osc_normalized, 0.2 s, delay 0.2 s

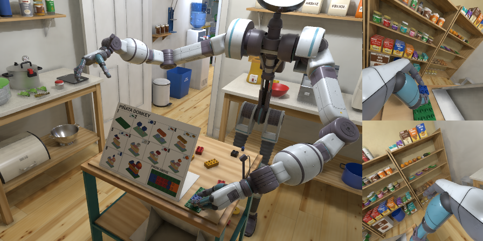R 680 -692 1202, 52 62 -59, 77 -64 0, 119, tips 21 -14 152, 30 130 154, 6 130 155. L 863 16 912, -3 -82 -57, -100 4 1, 12, tips 22 -37 152, 24 -83 154, 8 -56 78. Base. Camera 1573 311 1628, -78 -43 -45, -51 86 6

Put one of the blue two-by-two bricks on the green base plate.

[0.000, 0.000, 0.000, 0.000, 0.000, 0.000, -1.00, 0.000, 0.000, 0.000, 0.000, 0.000, 0.000, 0.000, 0.000, 0.000, -0.019, -0.006, -0.010, 0.006, -0.011, 0.028, 1.00, 0.000, 0.000, 0.000, 0.000, 0.000, 0.000, 0.000, 0.000, 0.000, 0.000, 0.000, 0.000]
